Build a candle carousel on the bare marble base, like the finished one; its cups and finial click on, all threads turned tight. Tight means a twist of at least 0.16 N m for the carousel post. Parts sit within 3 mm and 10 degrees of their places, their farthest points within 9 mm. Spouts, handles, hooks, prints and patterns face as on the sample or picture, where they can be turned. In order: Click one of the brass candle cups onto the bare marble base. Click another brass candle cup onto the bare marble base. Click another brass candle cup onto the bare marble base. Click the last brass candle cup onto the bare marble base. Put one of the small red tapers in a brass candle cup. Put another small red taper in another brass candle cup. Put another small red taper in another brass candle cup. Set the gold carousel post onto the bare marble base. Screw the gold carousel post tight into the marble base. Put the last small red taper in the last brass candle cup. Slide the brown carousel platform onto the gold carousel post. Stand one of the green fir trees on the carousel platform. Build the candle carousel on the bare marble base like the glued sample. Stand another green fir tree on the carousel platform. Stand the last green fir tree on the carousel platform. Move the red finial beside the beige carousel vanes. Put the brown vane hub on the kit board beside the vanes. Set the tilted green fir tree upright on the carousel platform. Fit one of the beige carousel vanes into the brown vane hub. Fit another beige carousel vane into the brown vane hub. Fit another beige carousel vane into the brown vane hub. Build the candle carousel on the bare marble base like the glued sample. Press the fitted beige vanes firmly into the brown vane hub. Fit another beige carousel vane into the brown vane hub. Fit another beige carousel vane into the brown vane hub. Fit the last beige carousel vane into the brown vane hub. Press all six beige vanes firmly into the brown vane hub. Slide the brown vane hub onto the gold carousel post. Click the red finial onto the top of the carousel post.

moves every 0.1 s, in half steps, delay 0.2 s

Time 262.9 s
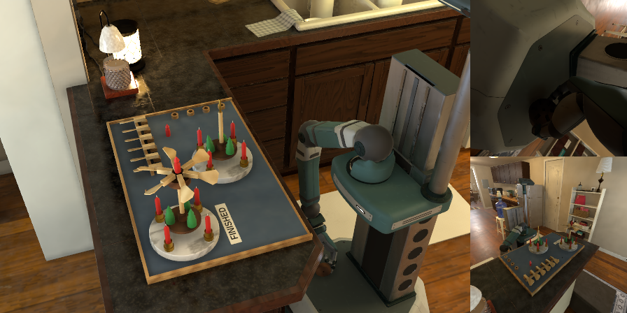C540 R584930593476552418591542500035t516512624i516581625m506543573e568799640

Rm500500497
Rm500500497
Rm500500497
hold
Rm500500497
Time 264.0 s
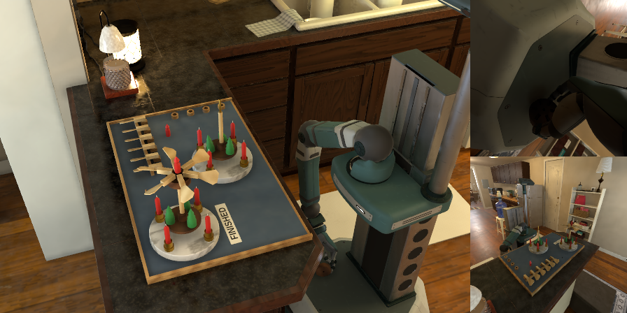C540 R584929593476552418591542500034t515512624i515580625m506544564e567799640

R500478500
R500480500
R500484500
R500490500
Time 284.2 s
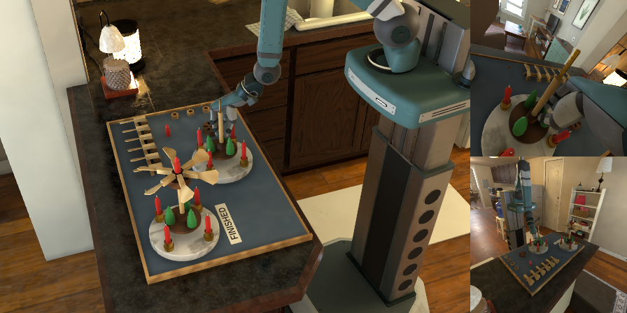C540 R489744572490597476407500536002t515534624i516558625m506544569e537608577

R502498505
R503498508500502500500m500500497
R504498509
R505498512500504500500
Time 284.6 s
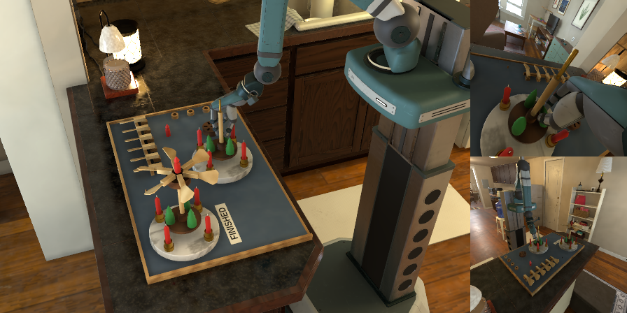C540 R489744573490597476407499536002t515534624i516558625m506544566e537607577

R505500512m500501498
R504502511
R504504511501502498500
R503508508
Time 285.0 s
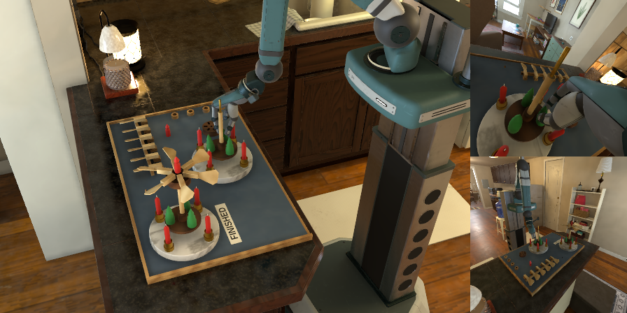C540 R490744575489597476408499538002t516534624i516558625m507544563e537607578

R501510503
R500510500500500500500
R502510501
hold
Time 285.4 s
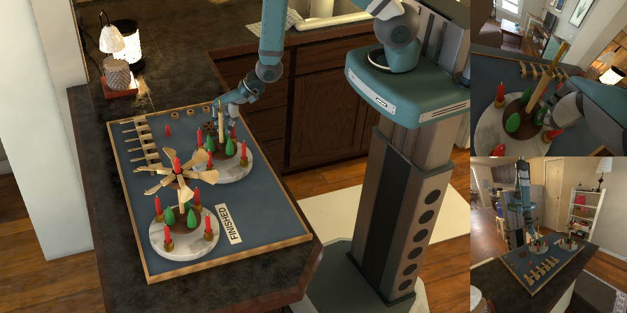C540 R490744576490597476408500539002t516534624i516558625m507545563e537607579

hold
hold
R499506502
hold
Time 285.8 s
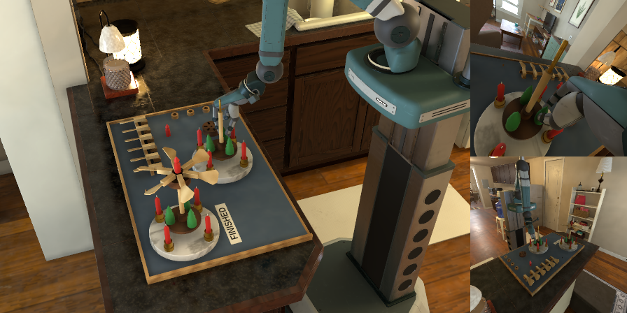C540 R490745576489597476408499539002t516534624i516558625m507545563e537608579

R500506504
R502504505500502500500
hold
R500504504
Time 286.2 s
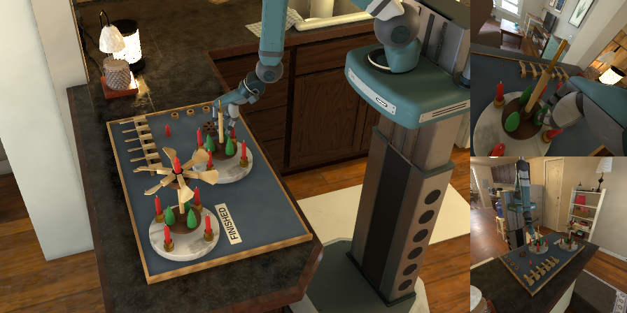C540 R490745576489597477408499539002t516534624i516558625m507545563e537608579

hold
hold
hold
hold
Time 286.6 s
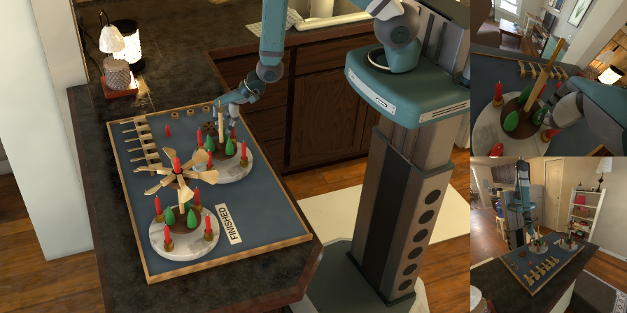C540 R491745577489597476408499540002t516534624i516558625m507545563e537608580

hold
hold
R500500500
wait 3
Rt499505499i500495499
Rt500501500i500499500
R499502502t500498500i500502500
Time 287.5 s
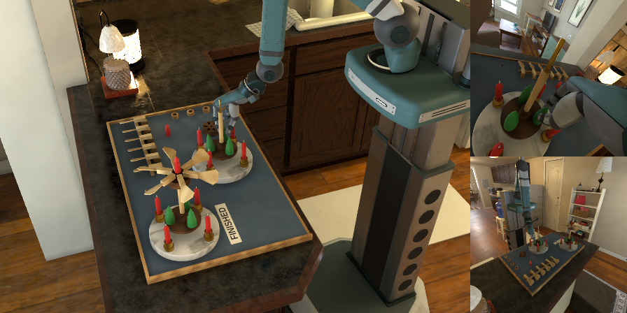C540 R491745577489597476408499540002t516534624i516558625m507545563e537608580

Rt500496500i500504500
Rt500493500i500508500m500500502
Rt499493500i499508500
Rt499497500i499504500m500499507
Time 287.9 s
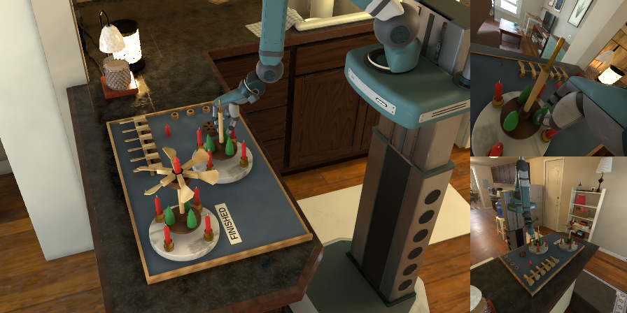C540 R491745577489597476408499540007t516531624i516561626m507545563e537608580

Rm500499504
Rm500499507
Rt500501500m500500505
Rm500500505
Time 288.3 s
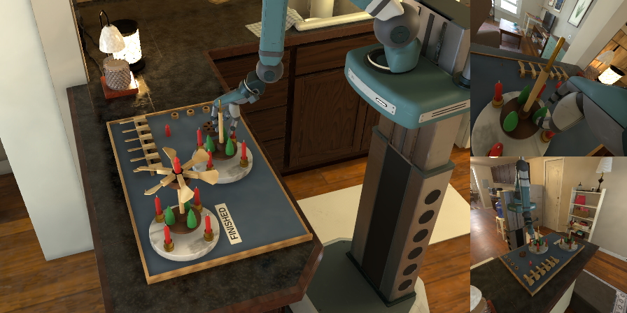C540 R491745577489597476408499540014t515526624i515567626m507543568e537608580

hold
R500498500
R500492500
R499480502
R496464503500502500500
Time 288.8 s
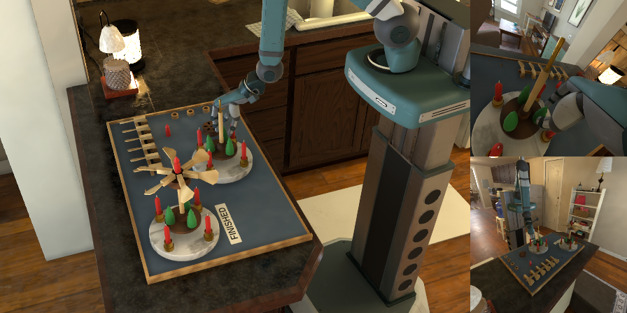C540 R491745577489597476408499540013t515527624i515567626m507543574e537608580

R491456509497506501500t500497500i500503500
R482456522495512502500
R471462535494516504500t500495500i500505500
R464466540493518505500
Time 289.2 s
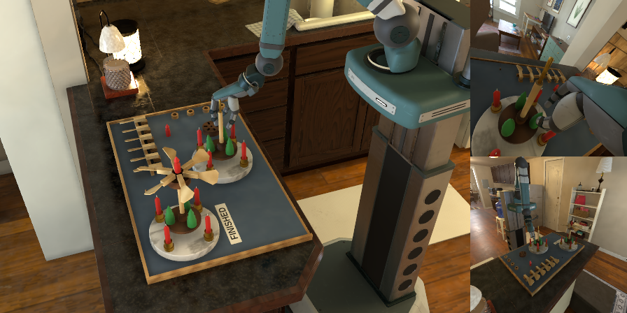C540 R490738578488596476409499541014t515526624i515567626m507543574e542602580

R462470539493518505500t500495500i500505500
R464476531490518506500
R466484519490514506500t500495500i500505500
R470494503492510507500t500496500
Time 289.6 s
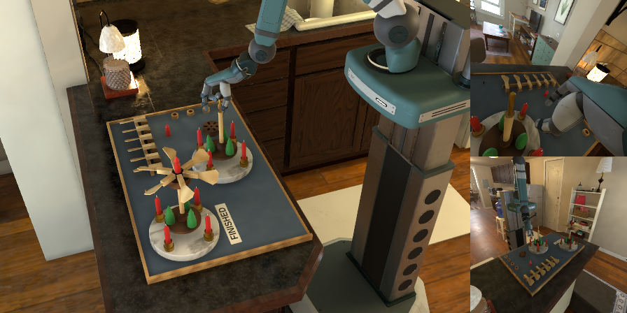C540 R482730585482594473415499553022t515521624i515573626m507543574e546599583

R472502488492506507500t500494500i500505500
R476512472490504506500t500496500
R477518462490502506500t500495500i500505500
R479522453491500504500
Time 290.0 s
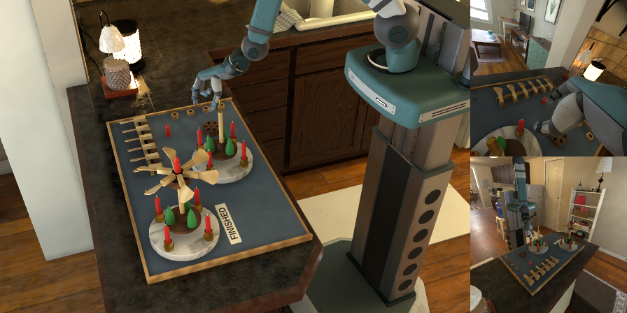C540 R476729586475591468420499560030t515516624i515578626m507543574e544600583

R481524453491498504500t500496500i500504500
R487526460493498505500
R491524473
R496516487497500501500
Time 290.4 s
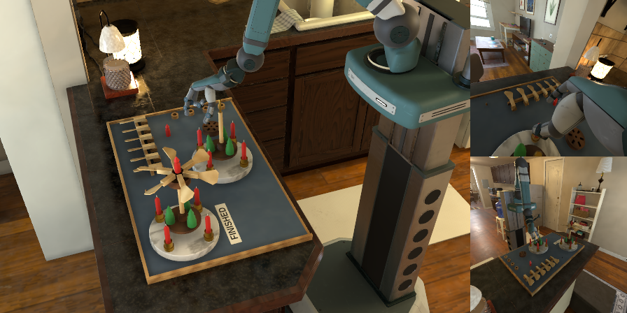C540 R471733576472588462420500560037t515511624i515583626m507543574e539605579

R498510495
hold
hold
hold
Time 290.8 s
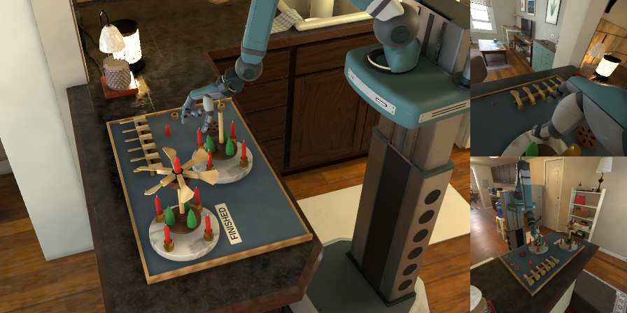C540 R469737573471587460420501560039t515510624i515584626m507543574e536609578

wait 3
R500504500
R500508500
R501514498
R500520496501498503500
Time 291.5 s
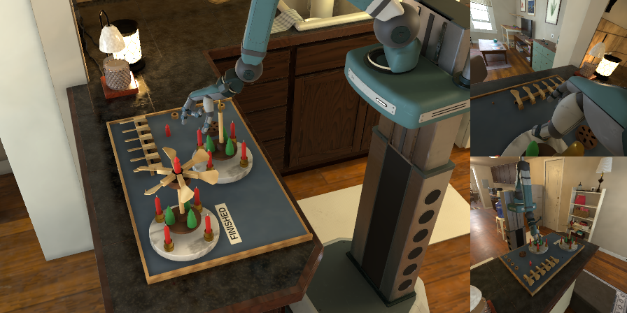C540 R469737573471587460420501559039t515510624i515584626m507543574e536609578

R500518496
R502514496
R503508499
R504504500
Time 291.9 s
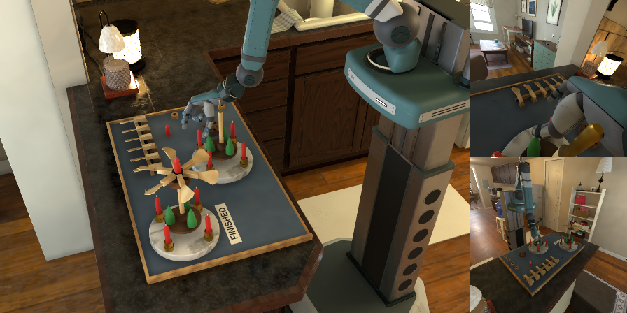C540 R470741572470587460419500559039t515510624i515584626m507543574e534612577

R506500501
R507500499
hold
R503500499
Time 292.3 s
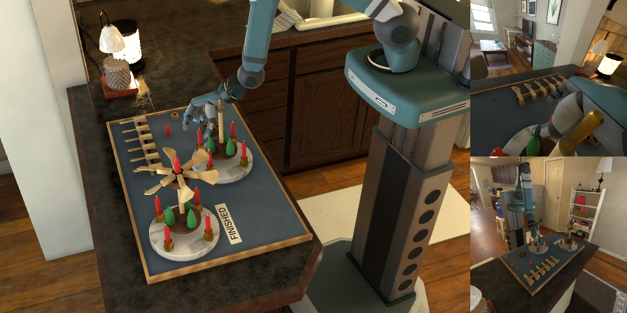C540 R471742572470587460419499559039t515510624i515584626m507543574e533613577

hold
hold
hold
R497496501
R493492501
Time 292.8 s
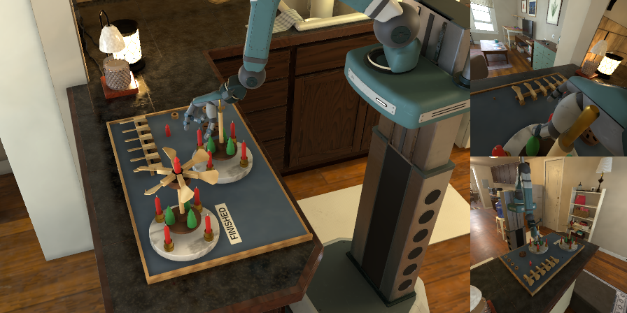C540 R471742571470587460419499559039t515510624i515584626m507543574e533613577

R495490502
R497486501t500499500
R499480502503498499500
R501478503504496500500t500497500i500503500
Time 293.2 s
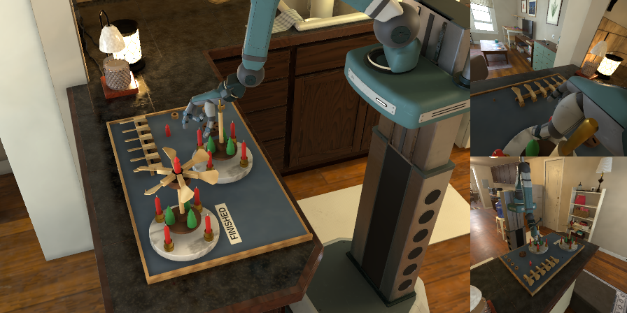C540 R470740572470587460419500559039t515510624i515584626m507543574e534612577

R504486506511492501500t500497500
R502494510515488501500t500495500i500505500
R501502512517486502500
R504504511519486503500t500495500i500505500
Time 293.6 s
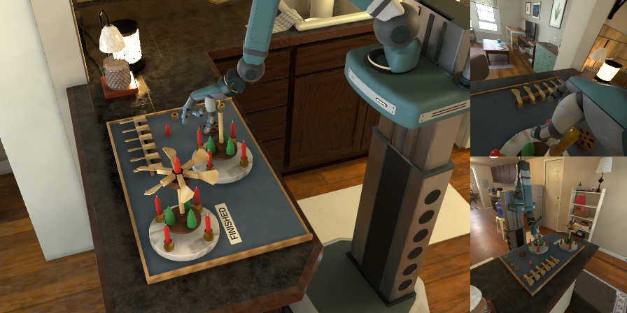C540 R471736573472589463416496555043t515507624i515587626m507543574e536608578

R504506511519486503500
R504506511517486502500t500495500i500505500
R504506511518486500500
R504504511518486500500t500495500i500504500
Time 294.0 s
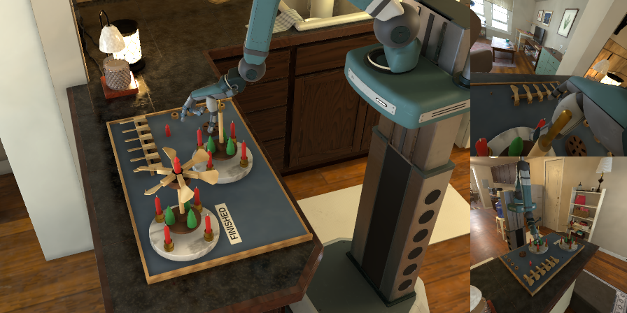C540 R471738575474592472411488544051t515502625i515592626m507543574e536609579

R504504511519486503500
R504506511519486503500t500497500i500503500
R504512509515488501500t500498500
R503516508513490502500
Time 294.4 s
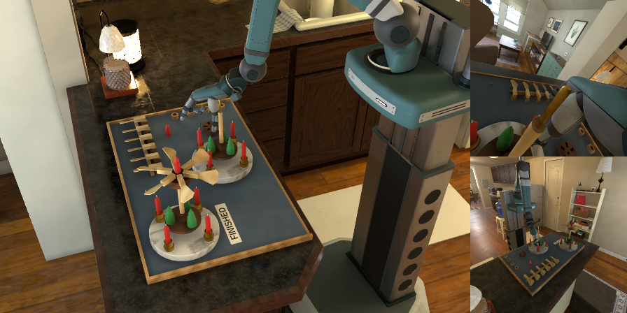C540 R472739578475595483407482533059t515496625i515598626m507543574e536609579

R500514504
R499510502503498499500
R500504500
hold
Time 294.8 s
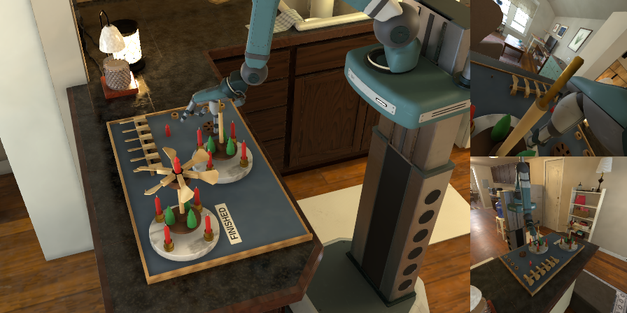C540 R473742580475596488406479526062t515494624i515599626m507543574e534612580

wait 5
R500504500
R500510500
R500516500
R502520501
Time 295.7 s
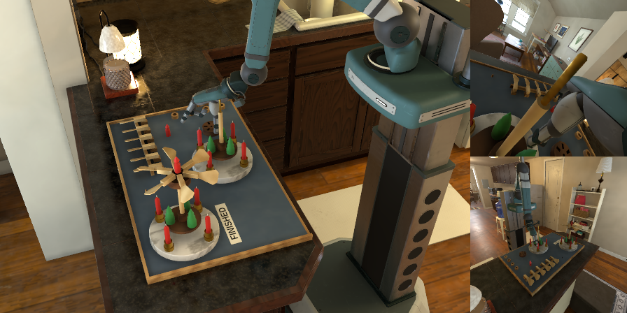C540 R473742580476596489406479525062t515494624i515599626m507543574e533612580

R502518501
R502514501
R503508499
R503502499
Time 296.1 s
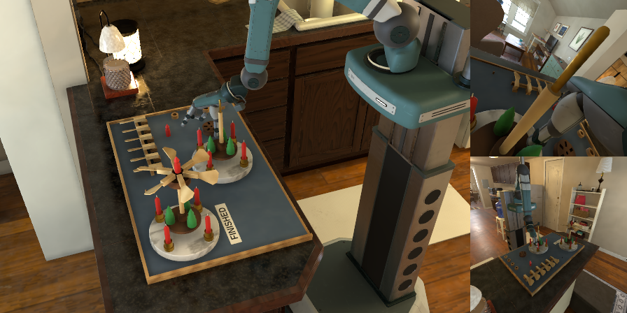C540 R473746580476596489406479525062t515494625i515599626m507543574e531615580

R504500500
hold
R502498501
R503500499
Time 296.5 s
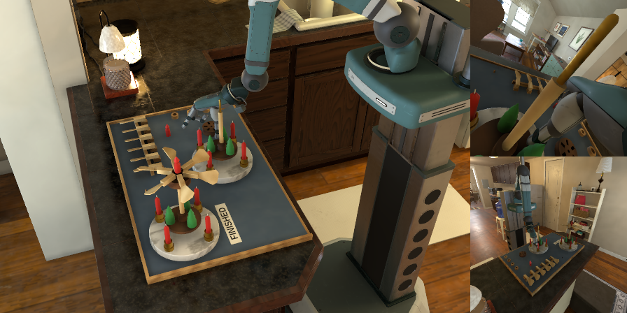C540 R473747579476596489406479525062t515494625i515599626m507543574e531616580

R504500500
hold
hold
hold
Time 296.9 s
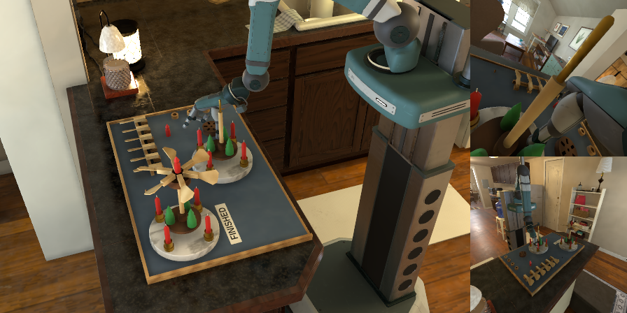C540 R474747579476596489406479525062t515494625i515599626m507543574e531616580

hold
R498500499496504503500
R496498500491508504500
R493498501485514508500
R490496502479518510500
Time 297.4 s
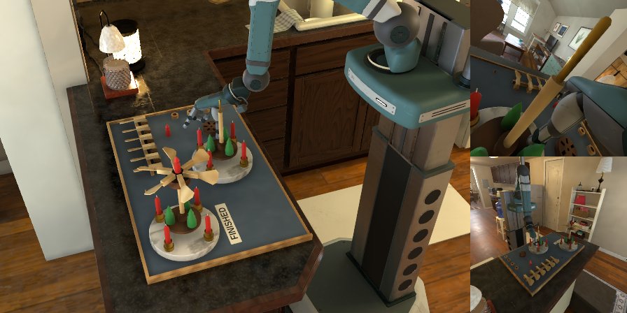C540 R474747579475596488406479527062t515494625i515599626m507543574e531616580

R488500501474520512500
R488504501474520512500
R488506501477518511500
R491506500479516510500
